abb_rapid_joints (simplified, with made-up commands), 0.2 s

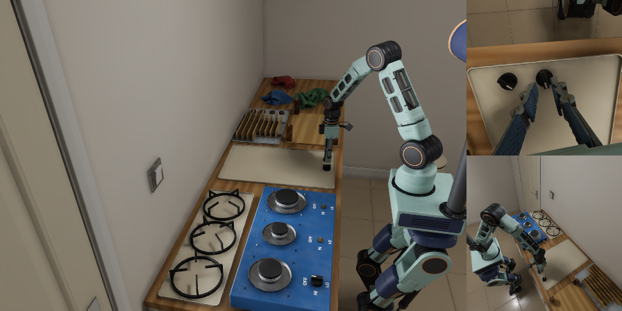R joints 38 29 -7 114 7 37 -61, 350 -309 923, 1 0 -100, -20 98 0, 26. Torso joints 391. Base. Camera 339 1294 1886, 24 -82 -51, -97 -25 -5
MoveAbsJ [38.5,29.4,-7.0,113.9,6.7,36.7,-61.3], v10, fine, tool0;
g_MoveTo 25.9;
Set_torso [390.6];
Set_base [0.0,0.0,0.0];

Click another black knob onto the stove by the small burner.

MoveAbsJ [38.6,29.9,-6.9,114.0,6.7,36.1,-61.5], v20, fine, tool0;
Set_base [0.0,-0.1,0.0];
